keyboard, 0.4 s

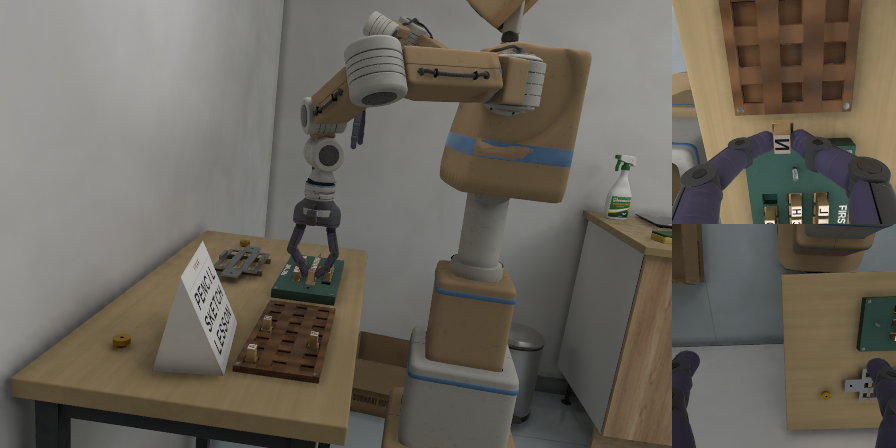R 73 135 1583, 0 100 0, -16 0 -99, 126, tips 0 -74 146, 0 74 147. L -11 356 1085, 0 100 0, -100 0 9, 9, tips 0 12 146, 0 -14 147. Base. Camera 443, 2 23 97, 99 -11 0

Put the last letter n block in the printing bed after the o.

R> w1 L> d26 f11 w95 x9
